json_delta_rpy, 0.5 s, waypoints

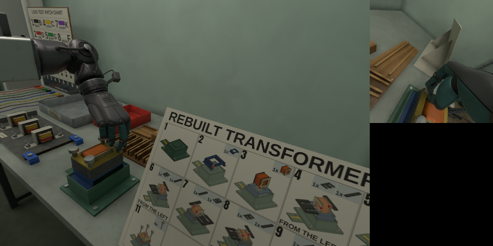R 741 -150 134, 0 0 -100, -9 -100 0, 10, tips 5 34 121, 24 57 122, 7 61 123, -8 28 68, -16 31 59. Base. Camera 463 -506 402, 79 45 -42, 53 -84 8

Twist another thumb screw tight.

{"arm": {"position": {"x": 1.1, "y": -0.4, "z": -2.0}, "rotation": {"roll": -0.2, "pitch": 0.1, "yaw": -16.5}, "grip": 0.01, "thumb": {"thumb_x": 18.1, "thumb_y": 25.2, "thumb_z": -11.4}, "index": {"index_x": -2.7, "index_y": -9.1, "index_z": -3.0}, "middle": {"middle_x": -1.8, "middle_y": -15.7, "middle_z": -7.2}, "ring": {"ring_x": 0.1, "ring_y": 0.9, "ring_z": -5.1}, "little": {"little_x": 0.0, "little_y": -0.1, "little_z": -1.5}}, "base": {"forward": 0.2, "left": 0.0, "turn_left": 0.0}}
